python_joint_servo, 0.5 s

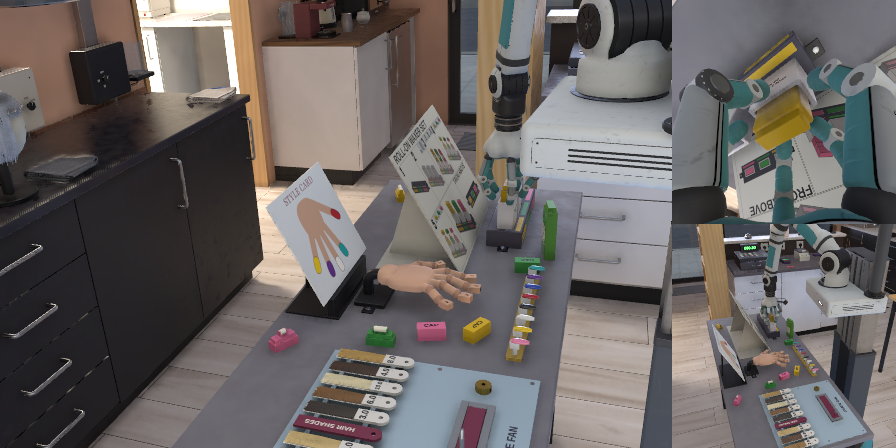R joints 53 48 119 -1 14 -57, 312 -334 121, -1 0 -100, 100 9 -1, 53, tips 0 -35 146, 44 -14 147, 20 28 147, -20 28 146, -45 -15 146. Torso joints 901. Base. Camera -51 1180 725, 43 -81 -40, -89 -45 -6
arm.servo_j([0.922, 0.832, 2.074, -0.016, 0.243, -0.998])
arm.gripper.move(0.053)
arm.move_thumb(0.000, -0.035, 0.146)
arm.move_index(0.044, -0.014, 0.147)
arm.move_middle(0.020, 0.028, 0.147)
arm.move_ring(-0.020, 0.028, 0.146)
arm.move_little(-0.045, -0.015, 0.146)
torso.move(0.901)
base.move(0.000, 0.000, 0.000)

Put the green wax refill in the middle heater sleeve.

arm.servo_j([0.923, 0.756, 2.106, -0.014, 0.287, -1.001])
arm.gripper.move(0.054)
arm.move_middle(0.021, 0.028, 0.146)
arm.move_ring(-0.021, 0.028, 0.146)
arm.move_little(-0.044, -0.014, 0.146)
